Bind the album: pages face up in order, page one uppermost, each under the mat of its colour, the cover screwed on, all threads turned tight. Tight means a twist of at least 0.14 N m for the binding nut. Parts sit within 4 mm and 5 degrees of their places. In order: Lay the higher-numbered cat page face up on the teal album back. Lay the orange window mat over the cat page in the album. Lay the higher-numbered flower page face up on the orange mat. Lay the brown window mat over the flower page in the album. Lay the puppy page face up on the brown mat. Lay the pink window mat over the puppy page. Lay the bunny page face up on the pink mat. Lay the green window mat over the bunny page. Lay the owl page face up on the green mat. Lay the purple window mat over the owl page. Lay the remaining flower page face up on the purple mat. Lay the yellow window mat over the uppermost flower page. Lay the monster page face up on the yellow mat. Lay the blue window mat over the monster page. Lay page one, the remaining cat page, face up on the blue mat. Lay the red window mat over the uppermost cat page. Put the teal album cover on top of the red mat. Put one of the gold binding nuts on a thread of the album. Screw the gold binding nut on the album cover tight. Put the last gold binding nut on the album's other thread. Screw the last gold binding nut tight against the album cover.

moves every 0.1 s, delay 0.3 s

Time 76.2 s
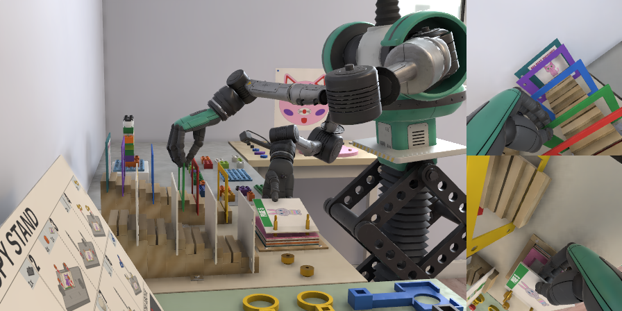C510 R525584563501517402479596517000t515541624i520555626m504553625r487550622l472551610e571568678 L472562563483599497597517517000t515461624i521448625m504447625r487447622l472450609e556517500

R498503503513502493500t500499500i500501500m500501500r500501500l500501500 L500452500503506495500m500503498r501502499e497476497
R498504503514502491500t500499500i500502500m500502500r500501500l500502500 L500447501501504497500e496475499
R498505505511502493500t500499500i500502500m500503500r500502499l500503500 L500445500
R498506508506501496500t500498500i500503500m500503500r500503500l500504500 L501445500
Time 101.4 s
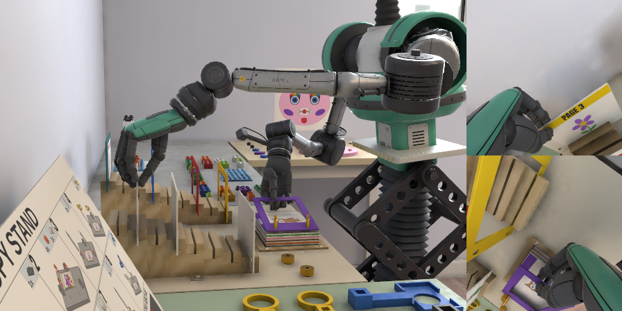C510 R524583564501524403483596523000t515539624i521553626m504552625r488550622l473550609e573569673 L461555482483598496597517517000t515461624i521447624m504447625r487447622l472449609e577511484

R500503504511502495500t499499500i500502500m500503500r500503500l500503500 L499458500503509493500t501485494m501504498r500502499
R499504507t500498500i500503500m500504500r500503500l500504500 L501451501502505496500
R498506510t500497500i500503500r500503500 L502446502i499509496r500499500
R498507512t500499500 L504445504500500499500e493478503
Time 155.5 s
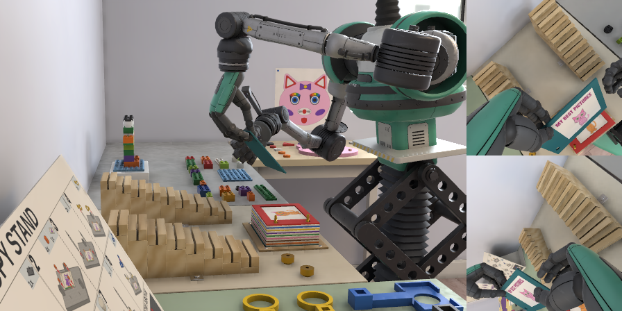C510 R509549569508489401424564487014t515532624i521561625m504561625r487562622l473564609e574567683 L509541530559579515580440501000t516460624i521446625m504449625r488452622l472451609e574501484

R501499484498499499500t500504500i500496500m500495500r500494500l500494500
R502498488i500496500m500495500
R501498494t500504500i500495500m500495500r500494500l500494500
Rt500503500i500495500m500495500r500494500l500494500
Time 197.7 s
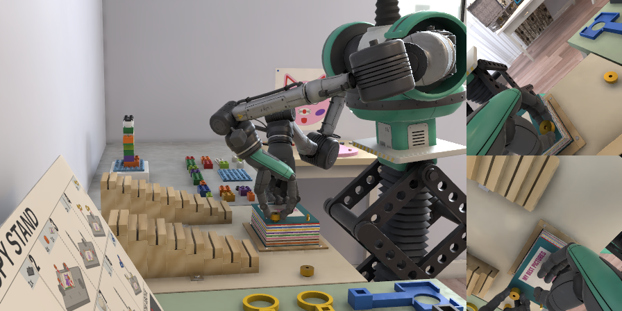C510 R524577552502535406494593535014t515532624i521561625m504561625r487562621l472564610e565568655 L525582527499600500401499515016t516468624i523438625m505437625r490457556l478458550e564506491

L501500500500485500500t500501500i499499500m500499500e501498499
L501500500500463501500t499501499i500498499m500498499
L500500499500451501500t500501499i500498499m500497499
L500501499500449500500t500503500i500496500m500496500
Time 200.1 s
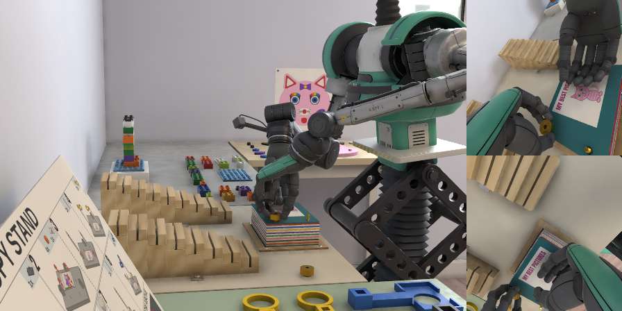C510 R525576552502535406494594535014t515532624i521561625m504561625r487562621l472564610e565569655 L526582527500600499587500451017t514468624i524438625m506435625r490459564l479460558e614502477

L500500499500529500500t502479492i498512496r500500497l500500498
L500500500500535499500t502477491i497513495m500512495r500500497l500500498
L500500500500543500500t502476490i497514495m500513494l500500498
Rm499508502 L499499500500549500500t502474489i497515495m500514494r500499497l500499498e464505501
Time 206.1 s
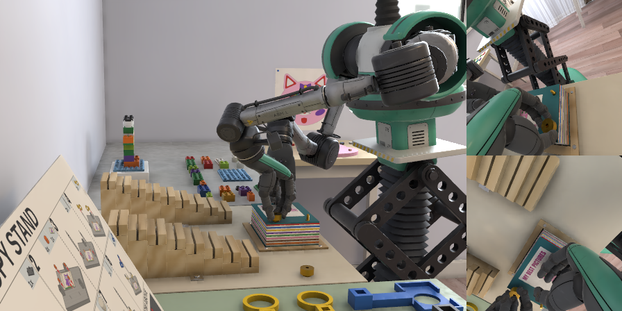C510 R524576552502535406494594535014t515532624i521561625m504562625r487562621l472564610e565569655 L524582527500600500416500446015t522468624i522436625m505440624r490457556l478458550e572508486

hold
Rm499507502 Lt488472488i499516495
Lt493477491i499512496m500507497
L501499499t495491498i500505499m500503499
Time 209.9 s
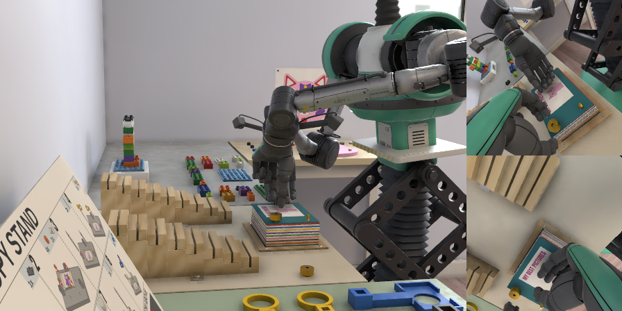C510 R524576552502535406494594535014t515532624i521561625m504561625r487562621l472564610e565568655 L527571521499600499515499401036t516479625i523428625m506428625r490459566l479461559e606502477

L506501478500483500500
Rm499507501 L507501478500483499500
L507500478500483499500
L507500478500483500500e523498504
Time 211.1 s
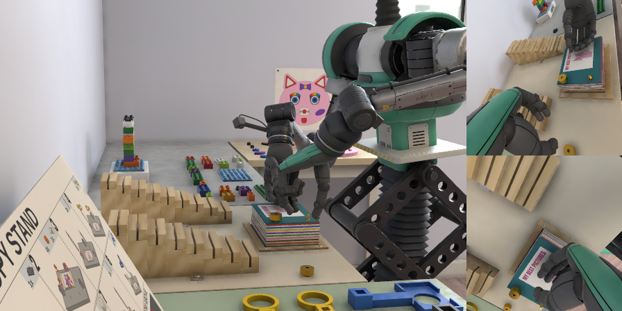C510 R525576552502535406494594535014t515532624i521561625m504562625r487562621l472564610e565569655 L537572493500600500580500440036t516479625i523428625m506428625r490459566l479461559e633498481

L499532498
L499521499
hold
L500502500
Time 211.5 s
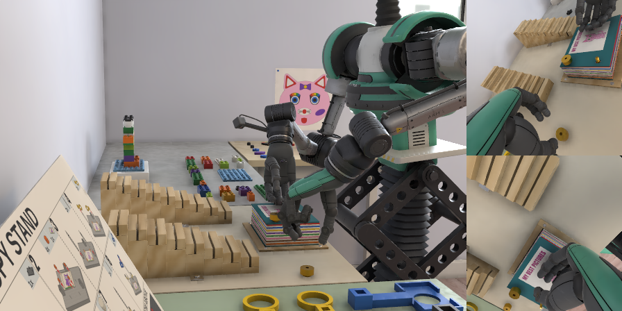C510 R525576552502535406494594535014t515532624i521561625m504562625r487562621l472564610e565569655 L538585488500600500587500450036t516479625i523428625m506428625r490459566l479461559e630498480

hold
hold
L500505500
Rm499506501 L501511500
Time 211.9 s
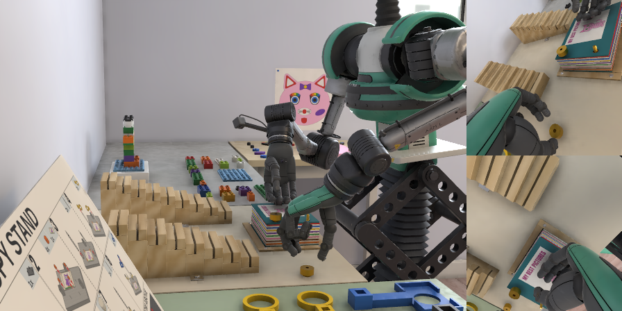C510 R525576552502535406494594535014t515532624i521561625m504562625r487562621l472564610e565569655 L538588488500600500587500450036t516479625i523428625m506428625r490459566l479461559e629499480

L501515500
L500515500t499496500i500502500m500502500
L499513500t499491500i500508500m500508500
L500510500t500488500i500512500m500512500
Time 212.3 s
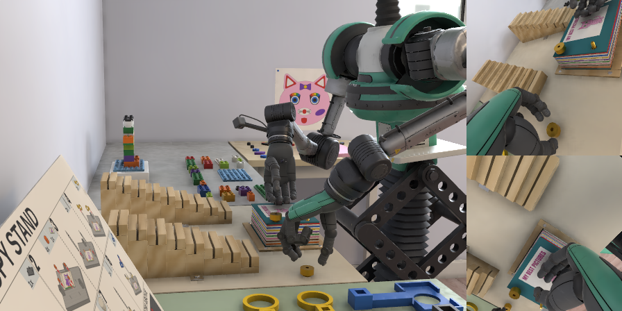C510 R524576552502535406494594535014t515532624i521561625m504562625r487562621l472564610e565569655 L539592488500600500587500450036t516479625i523428625m506428625r490459566l479461559e628499480

Lt500496499i500502500m500501500
Lt501487496i499504498m500504498r500500498l500500499
L500501500t503476490i499509496m499509495r500500497l500500497
Lt503472488i498514495m499515493l501500497
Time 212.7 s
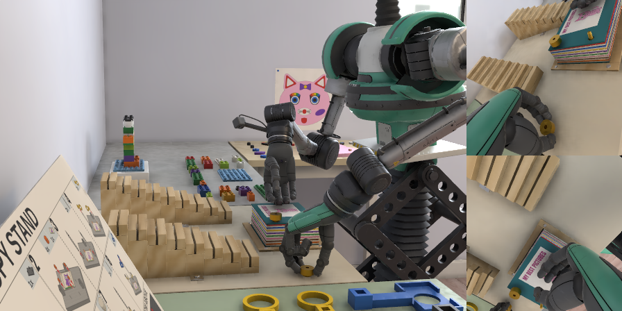C510 R524576552502535406494594535014t515532624i521561625m504562625r487562621l472564610e565569655 L538596488500600499587500450020t515471625i524436626m506435626r490459566l479461559e626500479

Rm500506500 Lt502477491i499512496m499513494r500500497
L500498500t501484495i499510497m500511496r500500497l501499498
Rm500507501 L500491500l500500498
L500481500i498509497r500500497l500500498
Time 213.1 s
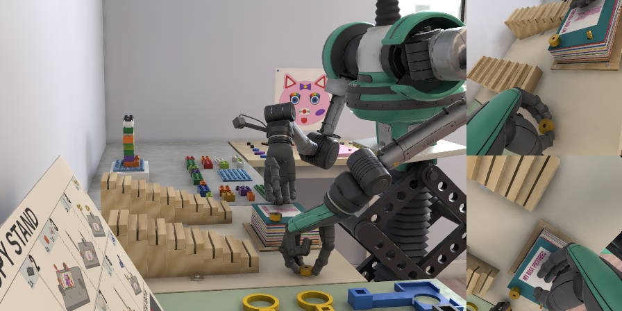C510 R524576552502535406494594535014t515532624i521561625m504561625r487562621l472564610e565569655 L539597488500600499587500450016t515467623i524436625m505435624r490460563l479461556e625500479

Rm500508502 L499466501t502482494i498508498l500500498
L500456504r500499497l500499498e521495507
L502459518500502500500t502480493l500499498e522497508
L504470533500503500500t502477491i499510496m500512495r499499498l500499498e514495506
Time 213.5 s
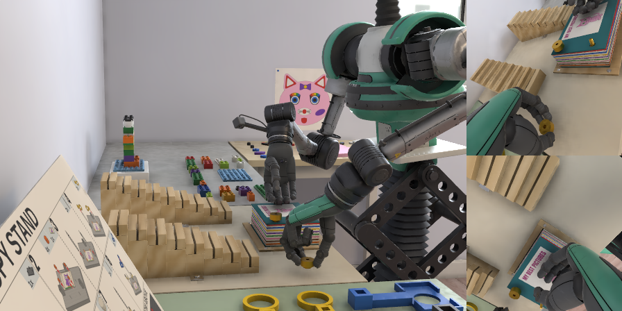C510 R524576552502535406494594535014t515532624i521561625m504561625r487562621l472564610e565569655 L538588488500600499587500450017t515468624i523437624m506435624r490460559l479460554e630498480

Rm500508502 L505485544500504499500t503474490i498512496m500513495r499499498e508495503
L504494550500505500500t503473489m499514494l500499499
L505498552500505500500m499514494r500499499
L506499551501505500500t503477491i499510497m499513495r500499499
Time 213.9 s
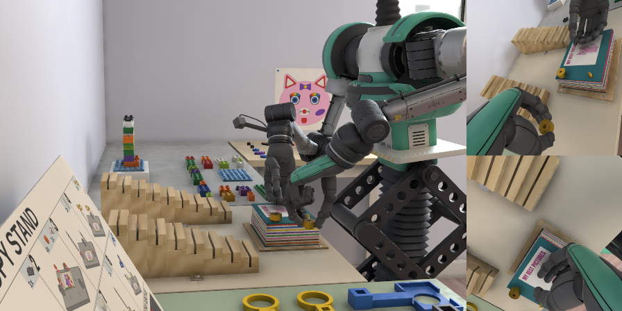C510 R525576552502535406494594535014t515532624i521561625m504562625r487562621l472564610e565568655 L540575501500600499585500447017t514468624i524437624m507435625r490458557l478459551e636496483

L505500546501505500500t502483494i499508497m500510496
Rm500506501 L504502540500504499500
L502506526500502500500r500499500
L501509513501501500500i499508498
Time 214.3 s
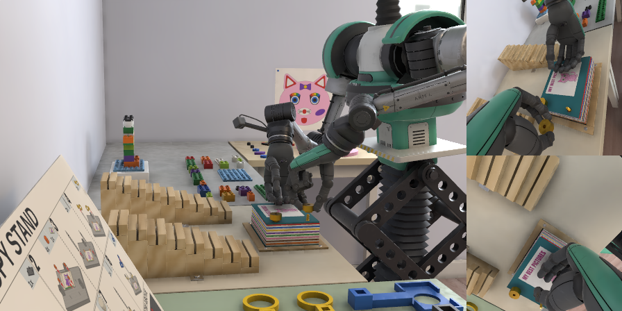C510 R525576552502535406494594535015t515532624i521561625m504562626r487562621l472564610e565568655 L542575522499600499581500441017t515467624i523437625m506435625r490457556l478458551e634495482

Rm499506500 L500507505
hold
hold
hold
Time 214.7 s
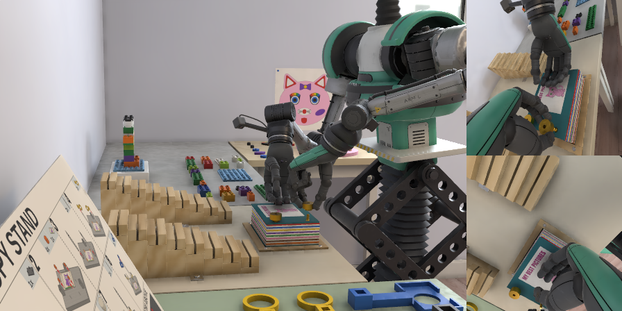C510 R525576552502535406494594535014t515532624i521561625m504562625r487562621l472564610e565568655 L543577530500600500579500439017t515468624i523437625m506435625r490457556l478458551e630496480

L500500499
Rm500508502 L500502498500500501500
L500503498501500501500
L500503499501500501500
L499503500
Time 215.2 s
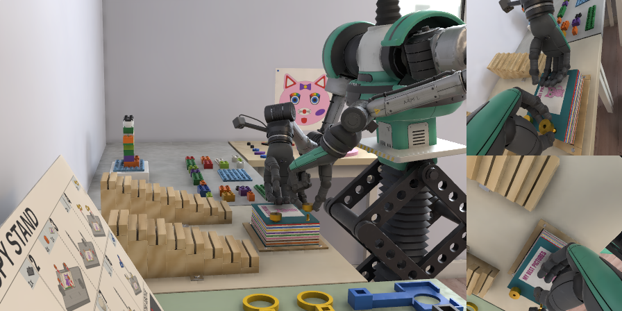C510 R524576552502535406494594535014t515532624i521561625m504561624r487562621l472564610e565568655 L543577530500600500579500439017t515468624i524437625m506435625r490457556l478458551e630496480

L499504500
L500505500
L500504500
L499504499
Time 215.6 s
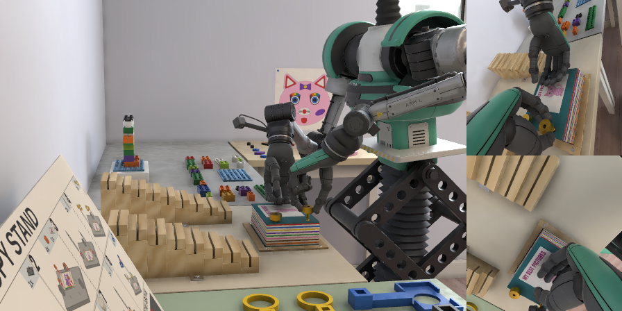C510 R525576552502535406494594535014t515532624i521561625m504562625r487562621l472564610e565568655 L543579530498600501579502439017t515468624i524437625m506435625r490457556l478458551e630496480

L499503499
L500502500
Lt502480493i498510497m500512495
L500501499t502477491i498512496m500513494
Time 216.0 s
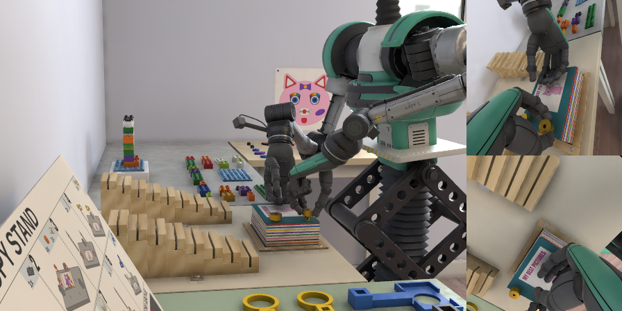C510 R525576552502535406494594535014t515532624i521561625m504562625r487562621l472564610e565568655 L543581530498600501579502439017t515468624i524437625m506435625r490457556l478458551e629497480

Lt501483494i499509497m500511496
Lt501482494
L500501499500503500500t502477491i498511496m499513494
L500501499500514499500t502474489i498513495m499515493
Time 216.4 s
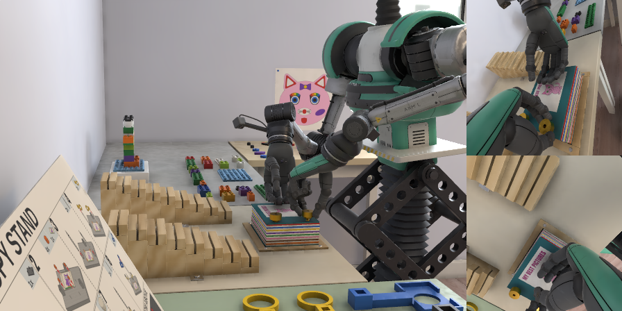C510 R525576552502535406494594535014t515532624i521561625m504562625r487562621l472564610e565568655 L543581530498600501579502439017t515468624i524437625m507435625r490457556l478458551e629497480

L500501499500526499500
L499500498500534500500t502475490
Rm499508502 L499500498500542500500
L499500498499548500500
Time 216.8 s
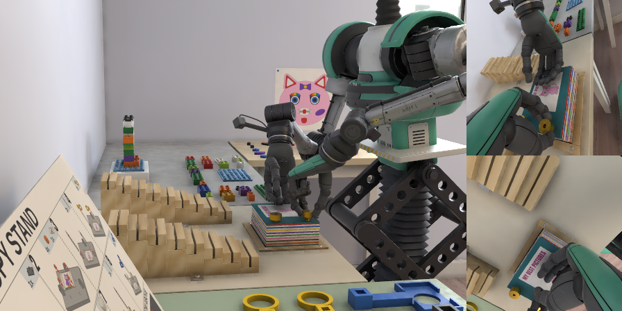C510 R525576552502535406494594535014t515532624i521561625m504562625r487562621l472564610e565568655 L543581530499600501566501425016t515467623i524437624m507435624r490457556l478458551e626497479

L499500499499552500500
Rm499507501 L499500499500553499500
L498500499500553499500e450510501
Rm500506501 L498500499499552499500t503481493i498508497m499512495
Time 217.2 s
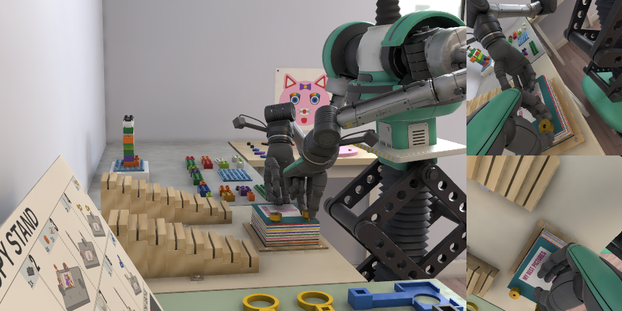C510 R524576552502535406494594535015t515532624i521561625m504562626r487562621l472564610e565568655 L543581529499600500504500400016t515467623i524438624m507435624r490457556l478458551e612502477

L499499499499552500500i498508498m499511496
Rm500506501 L499500499499552500500t502482494i498507498
L499500500498552499500t502483494m500510496e460504512
L499500500498552499500
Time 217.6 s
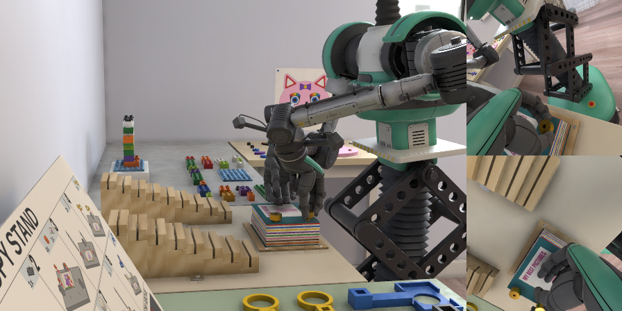C510 R524576552502535406494594535014t515532624i521561625m504562626r487562621l472564610e565568655 L542581529500600501433501426017t515468624i523437624m506435624r490457556l478458551e592506479

Rm500506500 L499500500499552499500
L499500500499552499500e474499511
L500500500499551499500
L500500500499549500500t501485495i500506498m500508497e483491508
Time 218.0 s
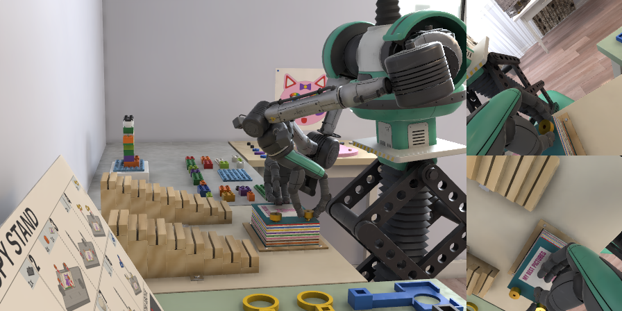C510 R524576552502535406494594535014t515532624i521561625m504562625r487562621l472564610e565568655 L542581529501600499400501495017t515468624i523437625m506435624r490457556l478458551e577508484

L501500500500530501500t500494498i500502499m500503499
Rm500508502 L501499499501505501500t500500499i500499500m500499500
L501500499501478501500t500501500i499498500m500498500e507498496
L501500499501458500500i500497500m500497500
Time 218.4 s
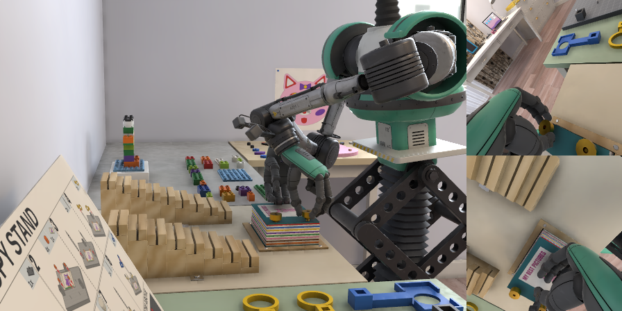C510 R524576552502535406494594535014t515532624i521561625m504561625r487562621l472564610e565569655 L542581530500600499417501556018t515469624i523438624m506436624r490457556l478458551e570505487

L501500499501449500500t500501500i500497500m500497500
L500500499501447500500t500502500i500497500m500497500
L500500500501447501500t501502500i500499500m500499500e529499487
Rm499507501 L500500500501447501500
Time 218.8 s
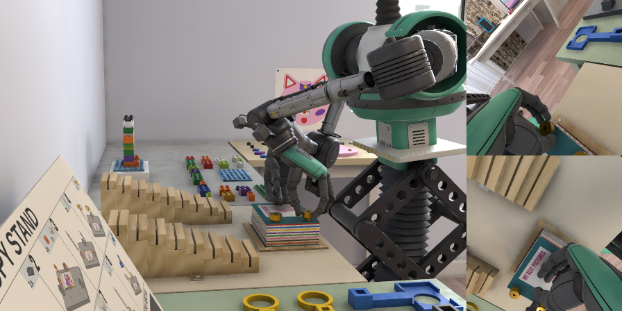C510 R525576552502535406494594535014t515532624i521561625m504562625r487562621l472564610e565568655 L542581529499600499401499510024t514472624i523435624m506433624r490457556l478458551e574506485

L500500500502447500500t500502500i500499500r500502503l500502504
L500500500502446500500t500502500i501498501m500499501r500501503l500501503
L500500500501446501500i501497501r500502506l501502505
L500499500501447501500r500501504l500500503
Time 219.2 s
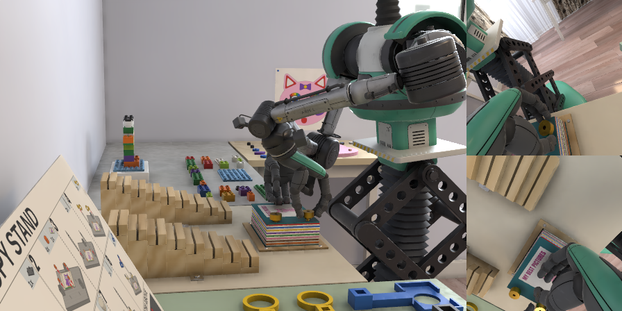C510 R524576552502535406494594535014t515532624i521561625m504562625r487562621l472564610e565568655 L542582529500600499421499438027t515474624i523433624m506432624r490457557l478459552e587506480

L500499501502447501500l500500503
L500500501502447501500t500501500r500500502l500500502
Rm500508502 L500500500501447500500r500500502
Re503501502 L499499500501447500500t500499500i500502500m500502500r500501503l501501502e544492506
